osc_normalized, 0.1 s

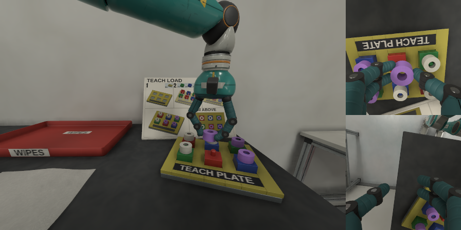R 360 -289 145, 1 1 -100, -32 95 1, 43, tips 0 -31 145, 12 30 147, -12 30 146. L 482 -61 115, 0 0 -100, 32 95 0, 26, tips 0 22 145, 12 -20 146, -12 -23 146. Base. Head 5 15. Camera 201 8 234, 96 8 -26, 9 -100 0

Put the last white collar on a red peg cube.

[0.000, 0.000, 0.000, 0.000, 0.000, 0.000, 0.31, 0.000, 0.000, 0.000, 0.000, 0.000, 0.000, 0.000, 0.000, 0.000, 0.013, -0.028, -0.046, 0.000, 0.000, 0.000, 0.82, 0.000, 0.000, 0.000, 0.000, 0.000, 0.000, 0.000, 0.000, 0.000, 0.000, 0.000, 0.000, 0.000, 0.000]
